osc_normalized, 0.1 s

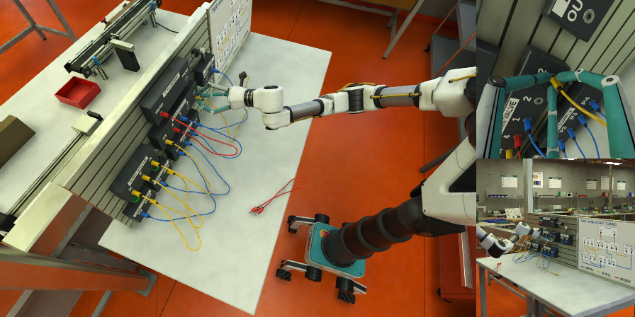R 813 -203 219, 93 -6 -36, -36 3 -93, 14, tips 0 -15 200, 11 3 196, -14 1 196. Base. Camera 484 374 899, 14 -47 -87, -95 -31 2

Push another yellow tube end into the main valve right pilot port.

[-0.005, 0.003, -0.007, -0.011, -0.058, 0.001, 0.84, 0.000, 0.000, 0.000, -0.007, -0.006, -0.002, 0.000, 0.000, 0.000, 0.000, 0.000, 0.000]
